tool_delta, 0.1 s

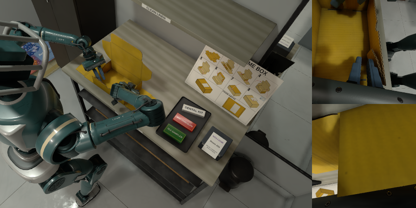R -11 1065 720, 40 74 53, -80 0 60, 3. L -202 1045 777, 40 79 -47, -77 1 -64, 13. Base. Camera 1095, 8 85 51, 100 -9 0

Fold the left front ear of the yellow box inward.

R502499503501500501497 L482490482506504493501
